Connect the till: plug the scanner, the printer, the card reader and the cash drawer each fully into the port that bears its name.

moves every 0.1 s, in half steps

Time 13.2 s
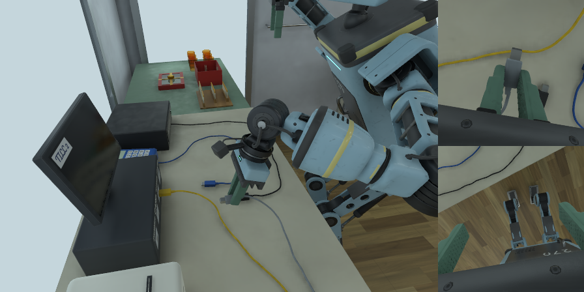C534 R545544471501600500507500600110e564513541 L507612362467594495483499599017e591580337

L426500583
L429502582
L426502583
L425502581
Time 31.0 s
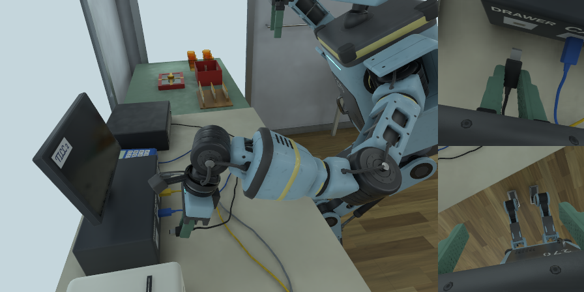C534 R545544471501600500507500600110e564513541 L478618343466594495483499599017e571587349

L484514496
hold
hold
hold
L495498497
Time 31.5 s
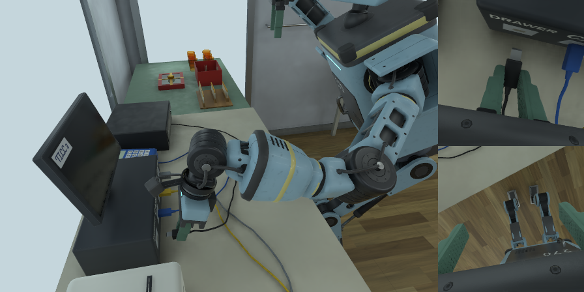C534 R545544471501600500507500600110e564513541 L477619343466594494483500599017e569588351

L488498494
L482500495
L481500497
L479498496
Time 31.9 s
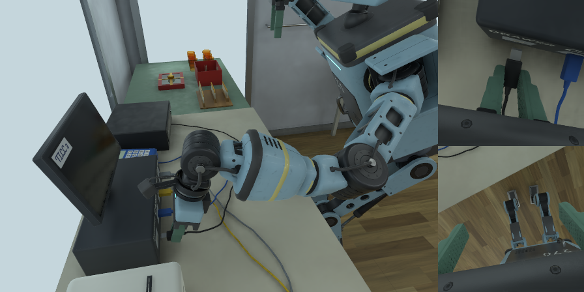C534 R545544471501600500507500600110e564513541 L474619342466594495483500599017e566587353

L479500498
L479500498
L479500498
L475500496
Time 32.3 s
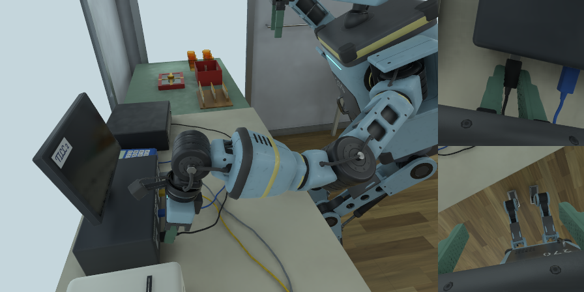C534 R545544471501600500507500600110e564513541 L470619341468594495483500599017e561585357

L472500497
L472500497
hold
L475502496498500508500
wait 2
